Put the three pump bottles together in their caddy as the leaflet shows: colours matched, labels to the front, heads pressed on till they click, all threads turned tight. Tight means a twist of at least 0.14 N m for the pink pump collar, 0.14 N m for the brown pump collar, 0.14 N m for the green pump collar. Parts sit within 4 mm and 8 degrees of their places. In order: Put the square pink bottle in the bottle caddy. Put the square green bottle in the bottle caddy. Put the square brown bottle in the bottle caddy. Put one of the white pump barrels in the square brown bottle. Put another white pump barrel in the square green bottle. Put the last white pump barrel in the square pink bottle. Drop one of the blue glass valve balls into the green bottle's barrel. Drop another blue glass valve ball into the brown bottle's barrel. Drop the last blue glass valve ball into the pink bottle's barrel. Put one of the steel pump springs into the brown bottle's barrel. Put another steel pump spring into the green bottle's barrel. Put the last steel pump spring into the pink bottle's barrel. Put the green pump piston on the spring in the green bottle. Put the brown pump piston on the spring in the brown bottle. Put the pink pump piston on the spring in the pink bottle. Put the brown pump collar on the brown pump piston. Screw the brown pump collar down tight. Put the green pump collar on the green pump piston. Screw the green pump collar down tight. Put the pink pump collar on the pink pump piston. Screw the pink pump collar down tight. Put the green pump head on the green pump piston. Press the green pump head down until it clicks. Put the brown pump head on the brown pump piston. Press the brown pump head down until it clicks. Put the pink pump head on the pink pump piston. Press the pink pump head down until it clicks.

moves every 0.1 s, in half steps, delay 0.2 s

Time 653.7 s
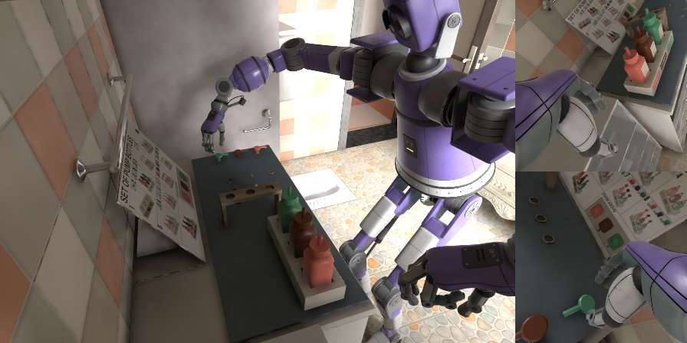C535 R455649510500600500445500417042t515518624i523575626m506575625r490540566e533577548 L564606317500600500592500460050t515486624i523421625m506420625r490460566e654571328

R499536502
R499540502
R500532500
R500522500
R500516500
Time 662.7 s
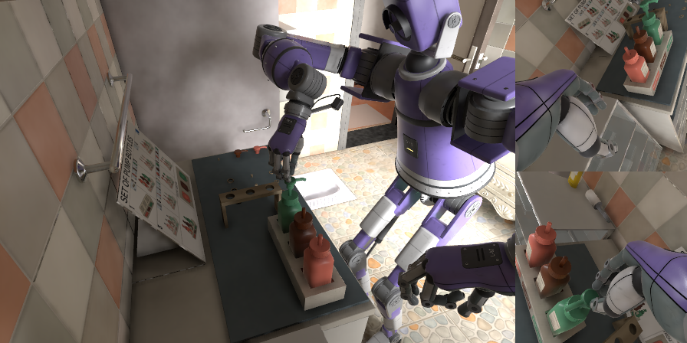C535 R516610406500600500441500419010t515535625i523561625m507559626r490540566e509555499 L564606317500600500592500460050t515486624i523421625m506420625r490460566e653571328

R500504500t500505500i500495500m500495500
R500508500i500495500
R500512500i500495500
R500514500t500504499i500499500m499497499
R502518501t501509497i499498499m499496498r500500499
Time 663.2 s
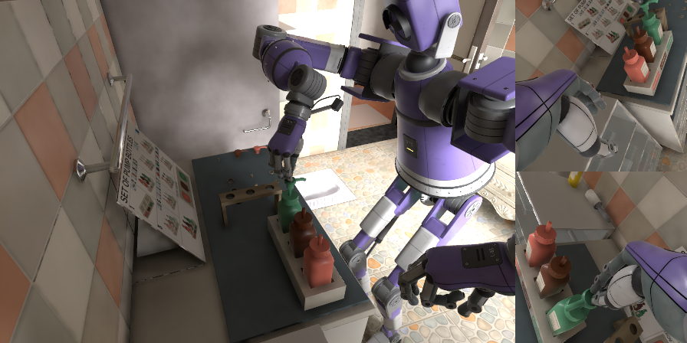C535 R516611406500600500441499419000t515542625i524554626m507552626r490540566e508555499 L564606317500600500592500460050t515486624i523421625m506420625r490460566e653571328

R501522503t501512496i499497498m499495497r500500497
R499526502t501513495i499495498m500494497
Rt501514495i499495498m500494497r500500497
Rr500500497
R500516500
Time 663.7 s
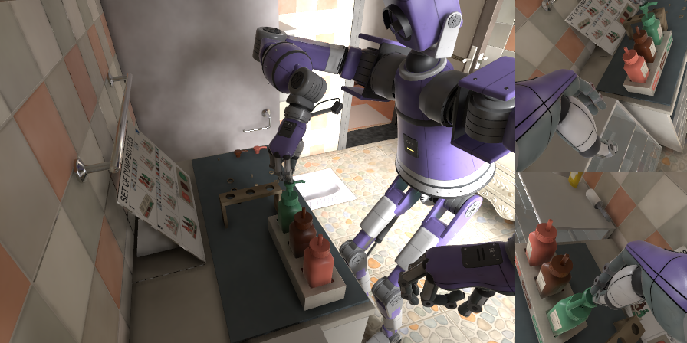C535 R516613406499600499442499419000t515544624i523552625m506551625r490540563e508556499 L564606317500600500592500460050t515486624i523421625m506420625r490460566e653571328

Rr500500497
Rt501512495
Rr500501497
hold
R499506502t501511496i499497499m499496498
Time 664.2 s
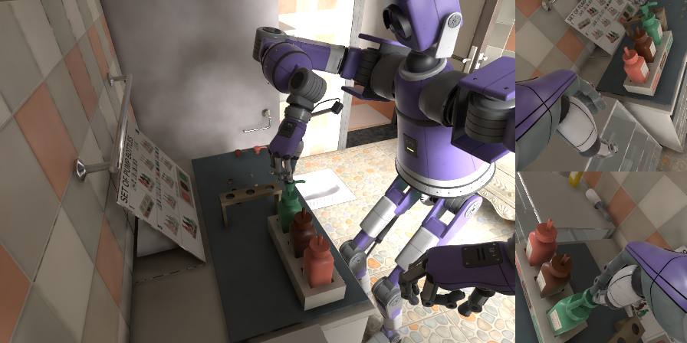C535 R516613406499600499442499419000t515544624i523551625m506550625r490540559e508556499 L564606317500600500592500460050t515486624i523421625m506420625r490460566e653571328

R499482502t501499499i500506501m500505500r500499503
R493466517t500482501i501513501m500518501r500499506e510478519
R480472555t500475501i501521501m500521501r500498507e516490565
R466496594500498500500t500478500i500518500m500518500r500500506e525512605
R457524614e534536624
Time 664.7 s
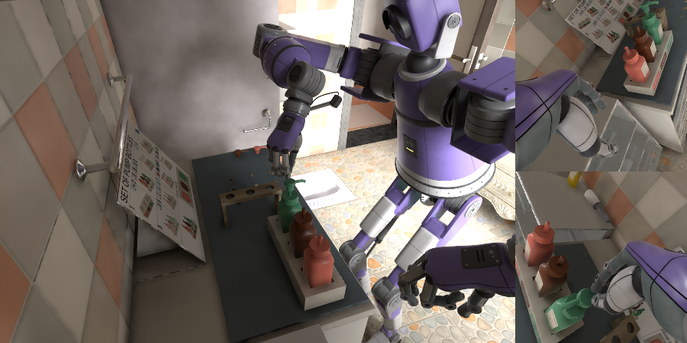C535 R515608409500600500442500419012t515535625i524561625m506562626r490540562e509554501 L564606316500600500592500460050t515486624i523421625m506420625r490460566e653571328

R454540619e547544627
R456546616i500501500e557546617
R457548614501498498500e567544608
R459546615
R454546619
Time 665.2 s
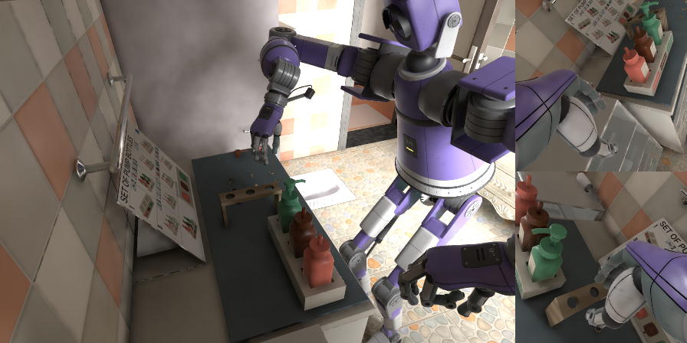C535 R504616439500600499442499418042t515518624i523575625m506575625r490540566e520563532 L564606317500600500592500460050t515486624i523421625m506420625r490460566e653570328

R454548619
R456546616502498501500
R455546617
R455544617
R456546616
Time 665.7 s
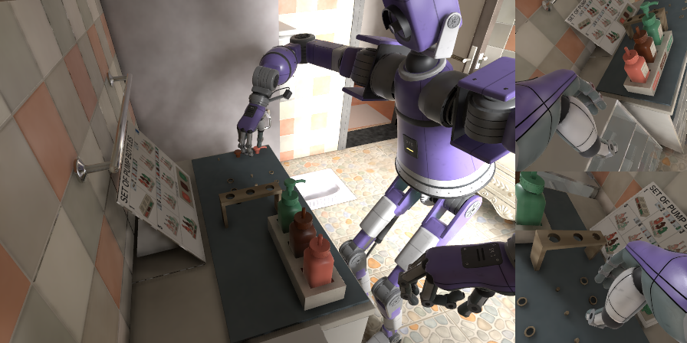C535 R493628467500600499443500418042t515518624i523575625m506575625r490540566e540573554 L564606317499600500592500460050t515486624i523421625m506420625r490460566e653571328

R455546617500498500500
R456544616
R458544612
R463540596502498501500
R469536577
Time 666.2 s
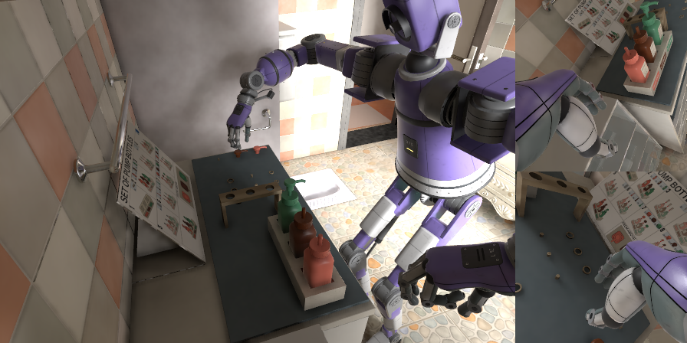C535 R480641502500600499444499417042t515518624i523575625m506575625r490540566e552576560 L564606317499600500592500460050t515486624i523421625m506420625r490460566e653571328

R482534547
R492528521
R498514508
hold
hold
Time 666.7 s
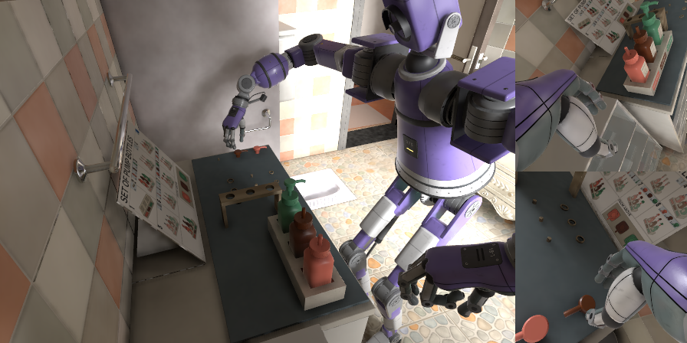C535 R474649516500600500445500417042t515518624i523575625m506575625r490540566e551576560 L564606317500600500592500460050t515486624i523421625m506420625r490460566e653571328

hold
R498518499
R498536499
R500540500
R500532500
R500524500
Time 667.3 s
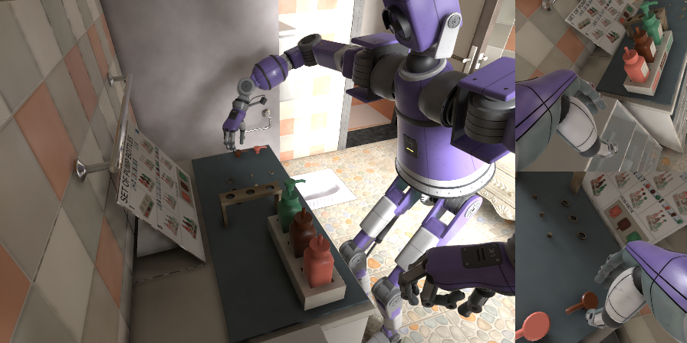C535 R474653516500600500445500417042t515518624i523575625m506575625r490540566e550576559 L564606317500600500592500460050t515486624i523421625m506420625r490460566e653571328

R501516498
R500508500
hold
hold
hold
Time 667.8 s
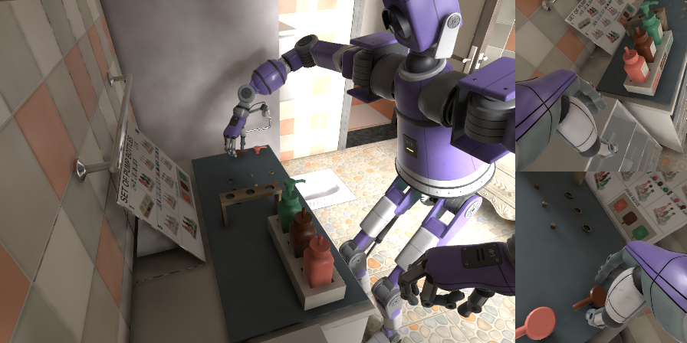C535 R474659516500600500445500417042t515518624i523575625m506575625r490540566e547577558 L564606317500600500592500460050t515486624i523421625m506420625r490460566e653571328

Rt500505500i500495500m500495500
hold
Ri500495500m500495500
Rt500503500i500495500m500495500
Rt500503500i500495500m500495500
Rt500503500i500495500m500495500
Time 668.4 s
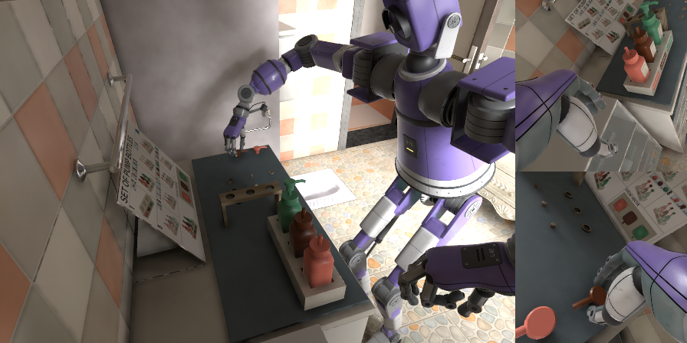C535 R474659516500600500445500417033t515523624i523570625m506570625r490540566e547577558 L564606317500600500592500460050t515486624i523421625m506420625r490460566e653571328

Rt499503500i500495500m500495500
Rt499499500i500494500m500495500
Rt500504499i500498499m500498499
Rt501512497i499496498m500496497r500500498
Rt502519495i499493497m500493496r500500497
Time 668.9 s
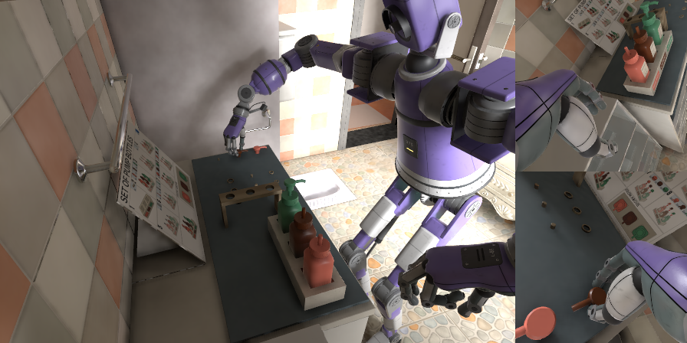C535 R474659516500600500445500417025t515524624i524564626m506564626r490540566e547577558 L564606317500600500592500460050t515486624i523421625m506420625r490460566e653571328

Rr500500497
R501492498t502518495i499491497m499492497r500500497
R500480496r500500497
R508468479r500500497
R517460450m500492497r500500497
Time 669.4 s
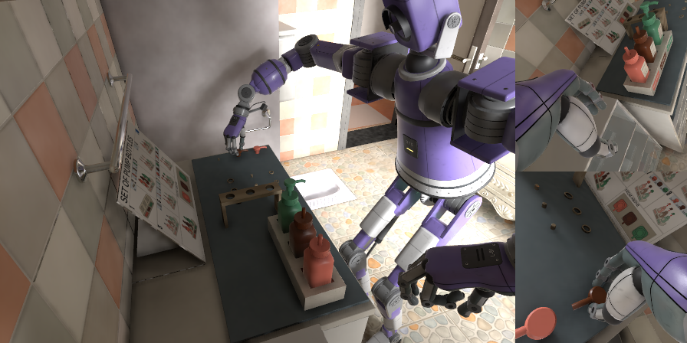C535 R474658516500600500445500417022t515527624i524564625m506563625r490540562e548577558 L564606317500600500592500460050t515486624i523421625m506420625r490460566e653571328

R528456424
R536452403r500501497
R540450396
R540448391
R540450391r500501499
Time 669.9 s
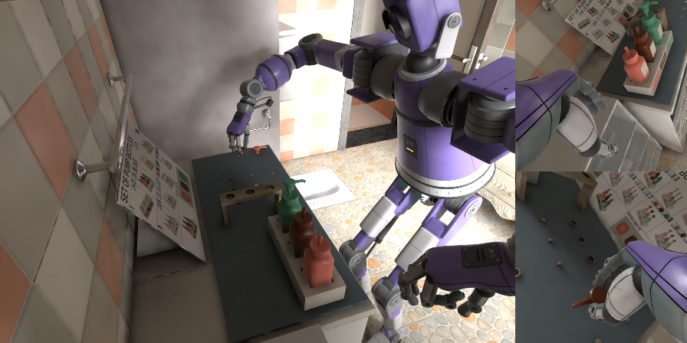C535 R481647499499600500445500417022t516527624i524563625m506563625r490541557e551576559 L564606317500600500592500460050t515486624i523421625m506420625r490460566e653571328

R539452393
R540450391
R540448391
R541448390e434486455
R540450391e427474442
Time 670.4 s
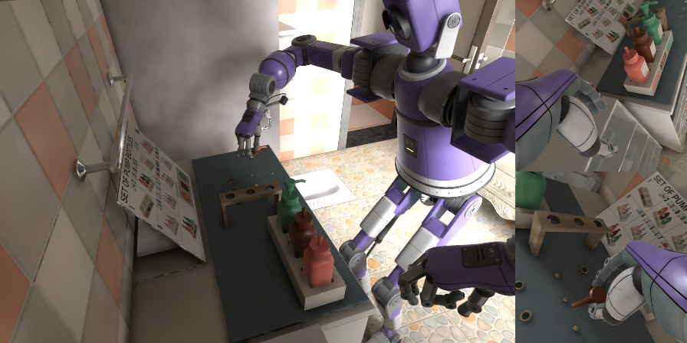C535 R492633470499600500445500417022t516527624i524563625m506563625r490542556e543575555 L564606317500600500592500460050t515486624i523421625m506420625r490460566e653571328

R540448391
R542450392
R542450392
R540450391
R540448391e443456391
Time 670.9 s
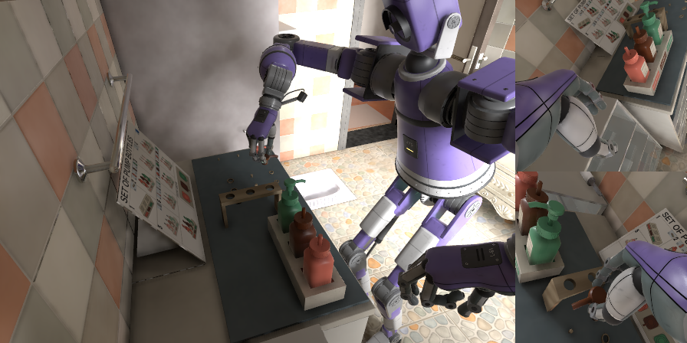C535 R503619441500600500445500417022t516527624i524563625m506563625r490542556e524569539 L564606317500600500592500460050t515486624i523421625m506420625r490460566e653571328

R540448391
R539450393
R541452394
R541458390e487462379
R541470385e497464378
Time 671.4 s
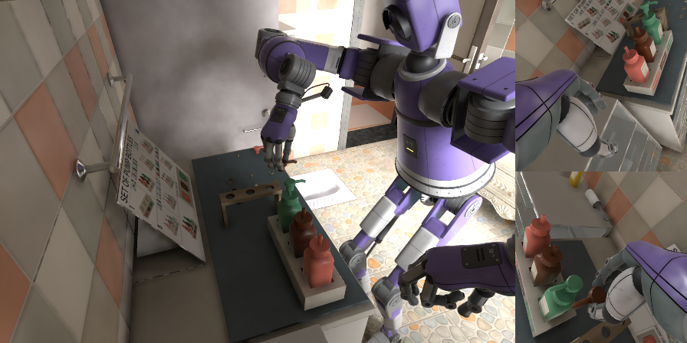C535 R512607414500600500445500417022t516527624i524564625m506563625r490542556e510559509 L564606317500600500592500460050t515486624i523421625m506420625r490460566e653571328

R538498399
R530534420
R517558450497500501500
R508552479
R502536497
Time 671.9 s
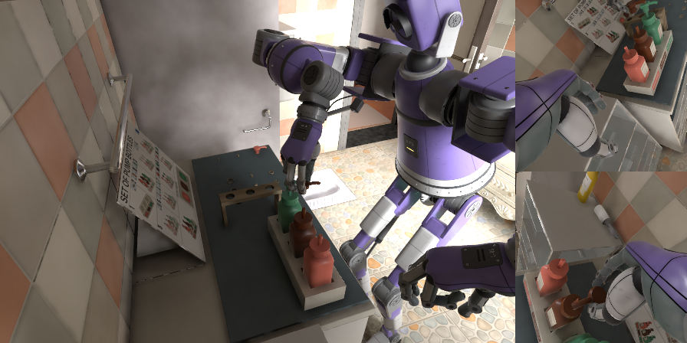C535 R523606386500600501445501417022t516527624i524564625m506563625r490542556e509554479 L564606317500600500592500460050t515486624i523421625m506420625r490460566e653570328

hold
R499504502
hold
hold
R500500500502498501500
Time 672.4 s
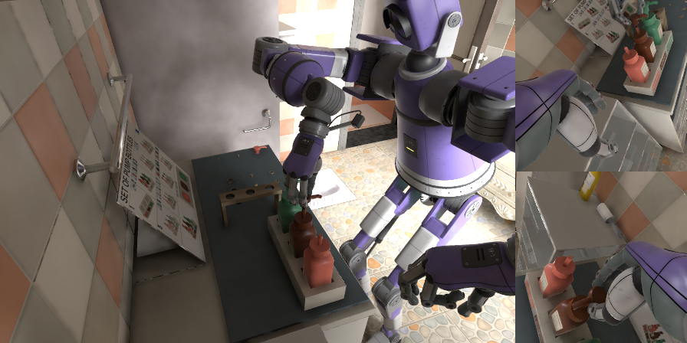C535 R523612385500600499445499417022t516527624i524564625m506563625r490542556e508558476 L564606317500600500592500460050t515486624i523421625m506420625r490460566e653570328

R501502498503494499500
R501504498503494499500
R500508500
R500510500
R500512500
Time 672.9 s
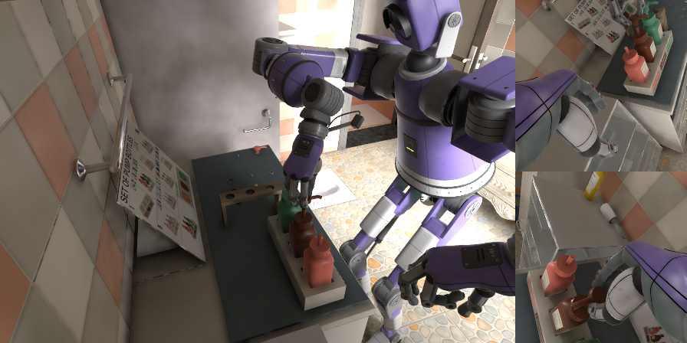C535 R524612384500600501447501415022t516527624i524564625m506563625r490542556e508559476 L564606317500600500592500460050t515486624i523421625m506420625r490460566e653570328

R500512500
R500512500e500498500
R499514502
hold
R500498500
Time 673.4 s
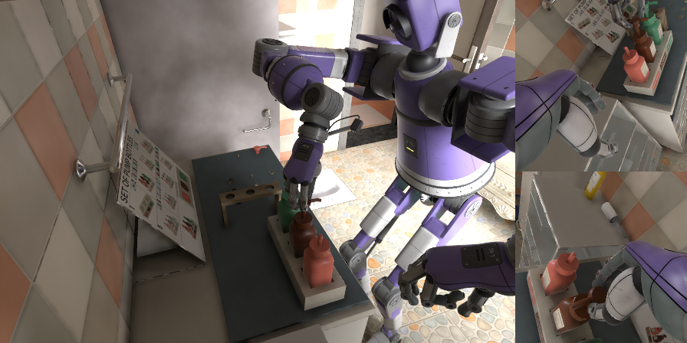C535 R523615384500600500448500415022t516527624i524563625m506563625r490542556e508560475 L564606317500600500592500460050t515486624i523421625m506420625r490460566e653570328

hold
hold
hold
hold
hold
Rt501510498i499495499m500496499r500501500
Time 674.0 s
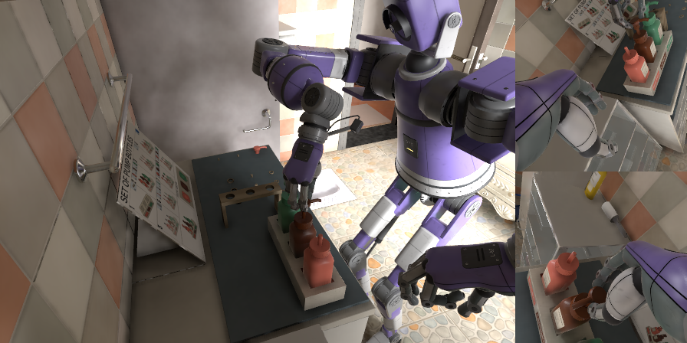C535 R523615384500600501447501415022t516527624i524563625m506563625r490542556e508559475 L564606317500600500592500460050t515486624i523421625m506420625r490460566e653571328

Rt500501500i500499500m500499500r500501500
Rt500499500i500501500m500501500r500499500
Rt500499500i500501500m500502500r500499500
Rt500499500i500502500m500502500
R499498502t500498500i500503500m500503500
R496484502t500497500i500503500m500503500
R494472503498500499500i500504500m500505500r500499502
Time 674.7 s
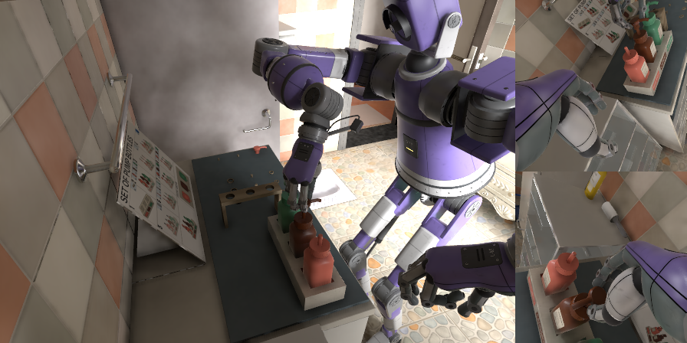C535 R523615384500600501447501415026t516524624i524565625m506565625r490542556e508559475 L564606317500600500592500460050t515486624i523421625m506420625r490460566e653570328

R495478501t500499500r500499505
Ri499503500r500499505
R500500500r500499506
Rr500500505
Rt500502500i500497500m500497500r500500504
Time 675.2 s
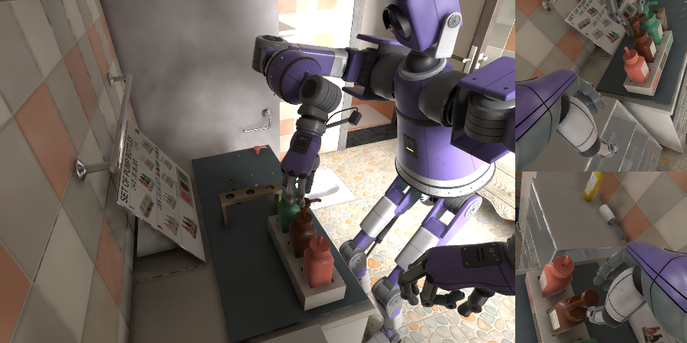C535 R522610385500600500447500415034t515522624i524571625m506571625r490541560e508558477 L564606317500600500592500460050t515486624i523421625m506420625r490460566e653570328

Rt500504500i500496500m500495500
Ri500496500
Rt499504500i500495500m500495500
Rt499503500i500495500m500495500
Rt500503500i500495500m500495500
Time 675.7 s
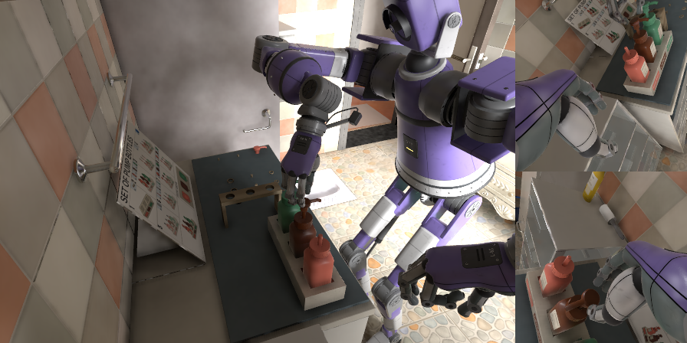C535 R523611385500600500447500415028t516525624i524568625m506567625r490540566e508558477 L564606317500600500592500460050t515486624i523421625m506420625r490460566e653570328

Rt500503500i500495500m500495500
Rt500503500i500495500m500495500
Rt500504500i500495500m500495500
Rt500504500i500495500m500495500
Rt500504500i500495500m500495500
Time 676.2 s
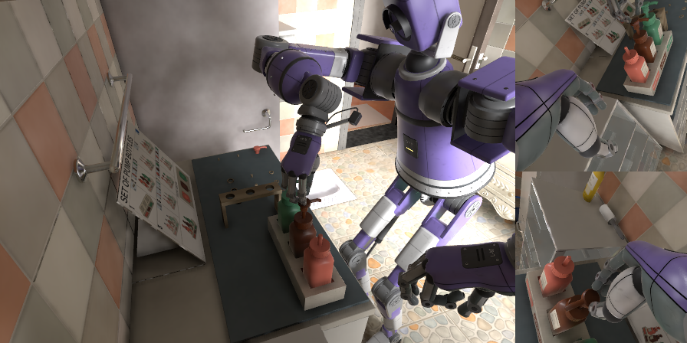C535 R523611385500600500447500415015t515529624i524560625m506559625r490540566e508558477 L564606317500600500592500460050t515486624i523421625m506420625r490460566e653570328

R500504500t500504500i500495500m500495500
R500510500t500504500i500495500m500496500
R500512500t500504500
R502516501500500500500t500502500
R501520503t500504499i499498499m500498499
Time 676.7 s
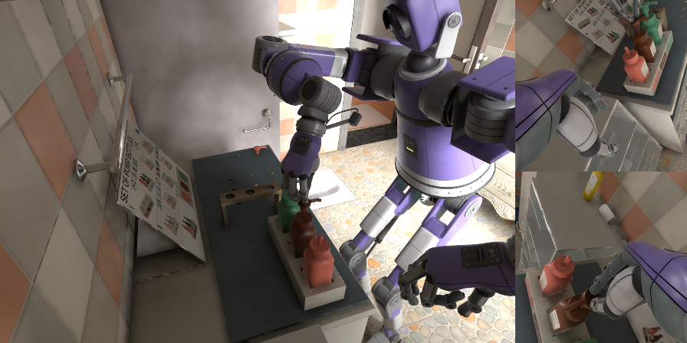C535 R522611385500600500447500415001t515536624i524552626m506551625r490540566e508558477 L564606317500600500592500460050t515486624i523421625m506420625r490460566e653570328

R501524503t501507497i499497498m500497498r500500498
R501524503r500500497
Rt501506498r500500497
Rt501505499r500500497
hold
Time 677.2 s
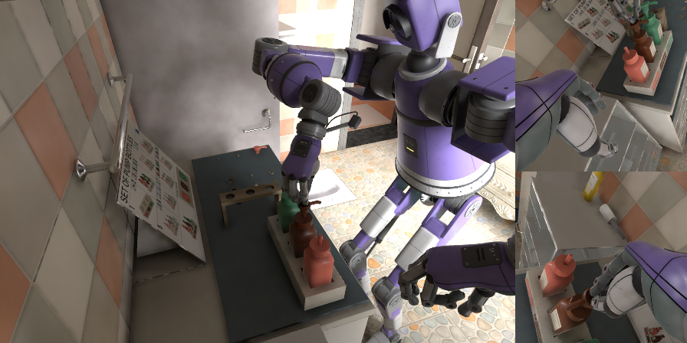C535 R523613385500600499447499415000t515538623i523550624m506548624r490540564e508559477 L564606317500600500592500460050t515486624i523421625m506420625r490460566e653570328

hold
Rr500501499
hold
hold
hold
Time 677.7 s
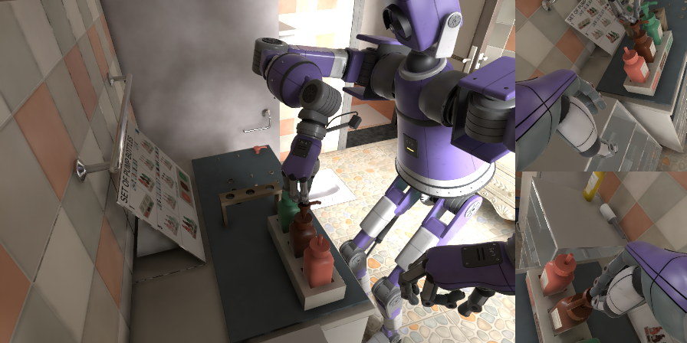C535 R523613385500600499447500415000t515538624i523549624m506548624r490541561e508559477 L564606317500600500592500460050t515486624i523421625m506420625r490460566e653570328

R498488499t501503499i500501500m500502500
R496462507t500495500i502510502m501511502r500500502
R486444536t500484501i502521502m500517501r500499505
R477450572t500480502i501523501m500519501r500499505e500472579
R469480602t500486501i499516500m500517501
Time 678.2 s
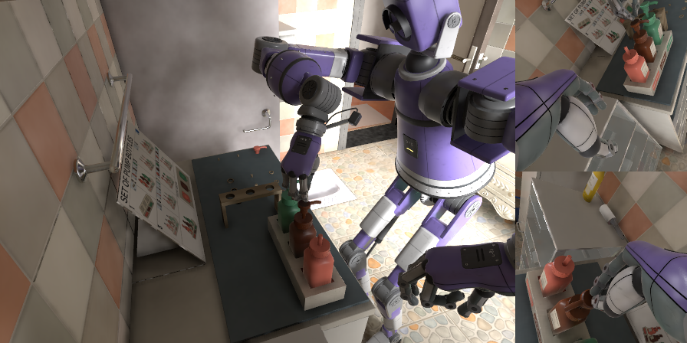C535 R523611385500600500448500415000t515539623i523550624m506550624r490541561e508558478 L564606317500600500592500460050t515486624i523421625m506420625r490460566e653571328

R462512617500502500500t500493500m500510500
R462534621m500505500
R462534621e528534634
R465536623e544534632
R466536626e559532629
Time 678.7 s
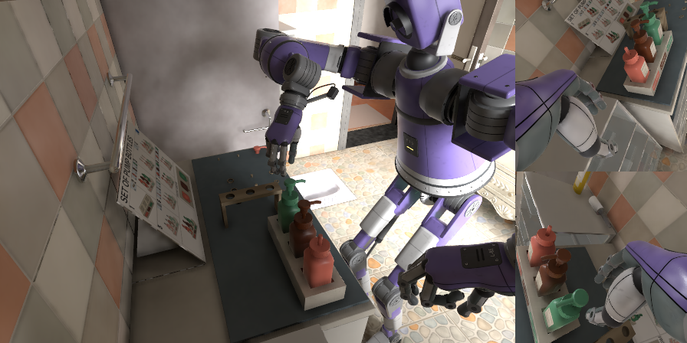C535 R514606412500600499447499415041t515519624i524575626m506575625r490540566e509559507 L564606317500600500592500460050t515486624i523421625m506420625r490460566e654569329

R468534627 L500498500
R470536624501502498500
R472536625
R474536624
R476536629
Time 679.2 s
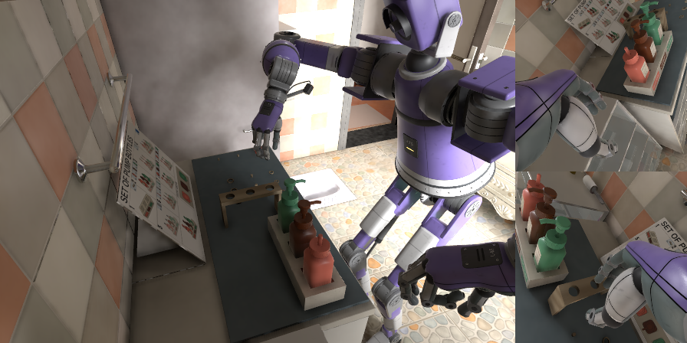C535 R505616445500600499446499416042t515518624i524575626m506575625r490540566e526568542 L564606317499600500592500460050t515486624i523421625m506420625r490460566e654570328

R478534626
R480534627
R481534628e589516538
R482534626503502499500e579516527
R483536629e570514520
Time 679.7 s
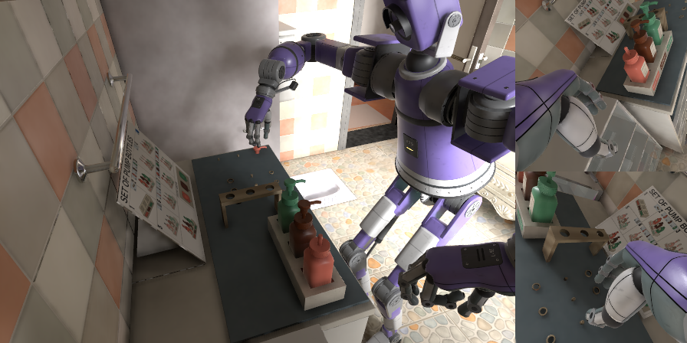C535 R498625480500600499446499416042t515518624i524575626m506575625r490540566e554574561 L564606317499600500592500460050t515486624i523421625m506420625r490460566e654570328

R484540623e555510513
R486550619e541512510
R490562593
R494572566
R497560533502500501500
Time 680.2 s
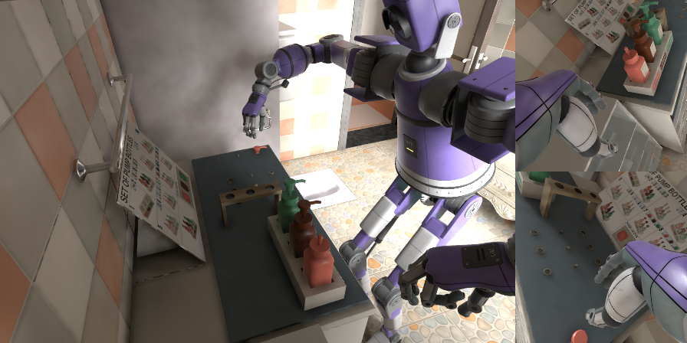C535 R495634510500600499445500417042t515518624i524575626m506575625r490540566e571578566 L564606317499600500592500460050t515486624i523421625m506420625r490460566e654571328

R498542511
R499522502
R500508500
hold
hold
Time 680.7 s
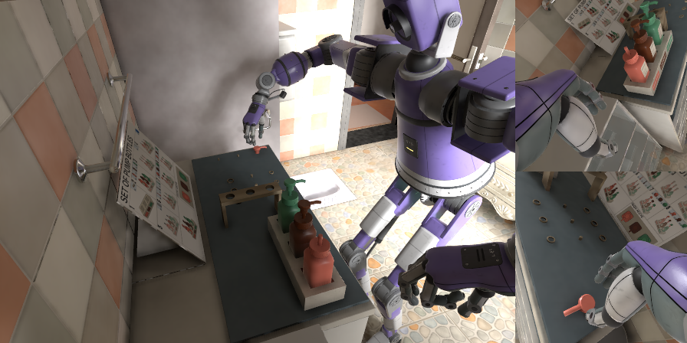C535 R493649522500600500445500417042t515518624i524575626m506575625r490540566e571579566 L564606317500600500592500460050t515486624i523421625m506420625r490460566e654570328

R500518500
R498536499
R498540499
R500532500
R502524501
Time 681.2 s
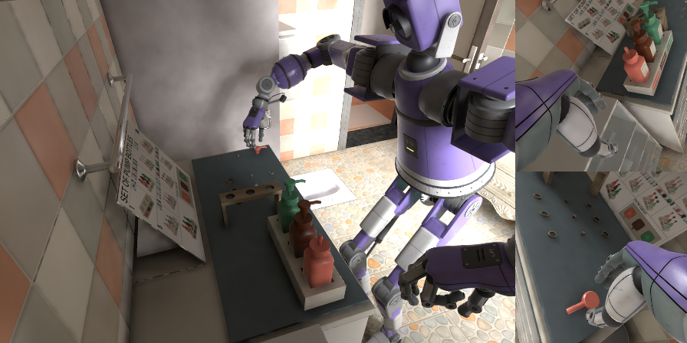C535 R493654522500600500445500417042t515518624i524575626m506575625r490540566e569579565 L564606317500600500592500460050t515486624i523421625m506420625r490460566e654570328

R500516500
R500508500
hold
hold
hold
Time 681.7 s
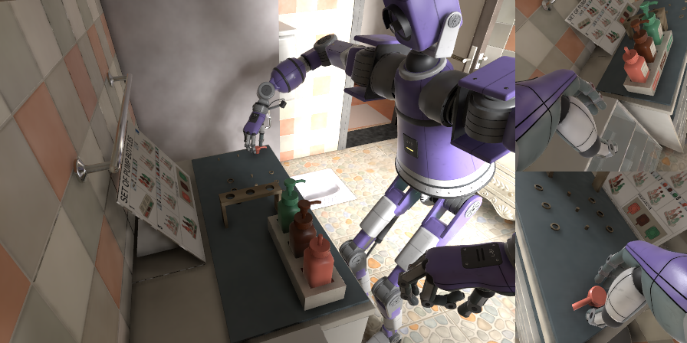C535 R493659522500600500445500417042t515518624i524575626m506575625r490540566e567579565 L564606317500600500592500460050t515486624i523421625m506420625r490460566e653570328

Rt500506500i500494500m500495500
hold
Rt500506500i500494500m500495500
Rt500505500i500493500m500495500
Rt500504500i500493500m500495500
Rt500504500i500493500m500494500
Rt500499500i500499499m500494500
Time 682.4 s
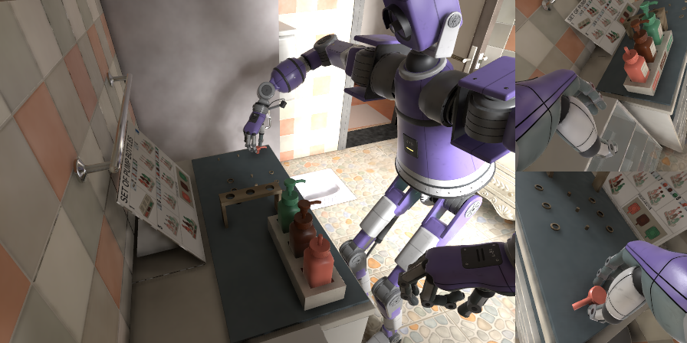C535 R493659522500600500445500417028t515525624i524567626m506569626r490540566e567579565 L564606317500600500592500460050t515486624i523421625m506420625r490460566e653570328

Rt500504499i499496499m500498499
Rt501512497i499493498m500497498r500500498
Rt501517496i499491498m500496498r500500497
R500494500t501515496m500495498r500500497
R500480500m500494498r500500497
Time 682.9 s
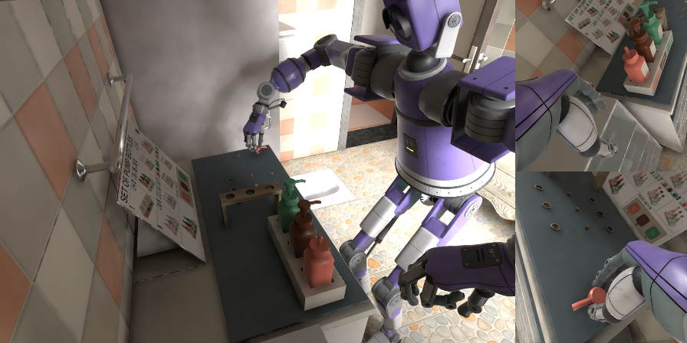C535 R493659522500600500445500417023t515526625i524564626m506565625r490540565e567579565 L564606317500600500592500460050t515486624i523421625m506420625r490460566e653570328

R500460496r500500497e517504503
R501436491i498491497r500500497
R502416476
R507406456t502515496r500501497
R509408433t502517495i499490497m499493497
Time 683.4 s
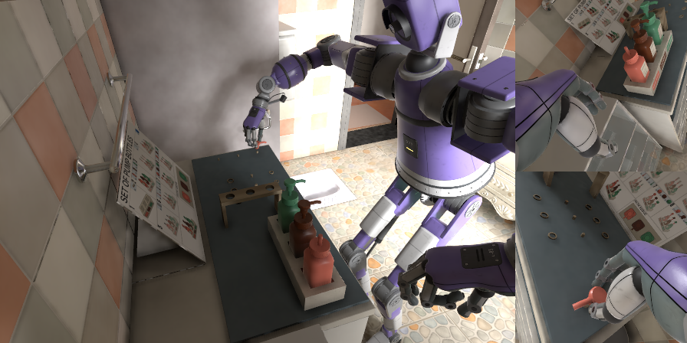C535 R493650521500600500445500417022t515527624i524564626m507565625r490540560e570579565 L564606317500600500592500460050t515486624i523421625m506420625r490460566e653570328

R512422416t503519495i498489497m499492497r500501498e483496497
R512432403r500501498e468500495
R513442394
R516452389t502519494i498488496r500501499
R519464384
